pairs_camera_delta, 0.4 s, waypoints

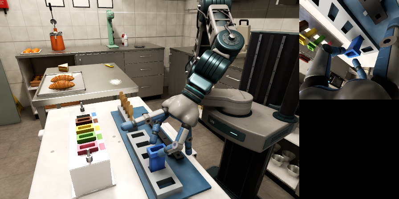R 24 130 508, -54 83 13, 38 38 -84, 35, tips 0 -27 157, 124 0 138, 0 27 157, -124 0 138. Base. Camera 1297, 0 -91 -41

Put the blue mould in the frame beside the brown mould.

position x=+0 y=+6 z=+3 rotation rx=-0.1 ry=+0.0 rz=+0.0 grip=-2 thumb thumb_x=+0 thumb_y=+2 thumb_z=+0 index index_x=+0 index_y=+0 index_z=+1 middle middle_x=+0 middle_y=-2 middle_z=+0 ring ring_x=+0 ring_y=+0 ring_z=+0 | base forward=+0 left=+0 turn_left=+0.0
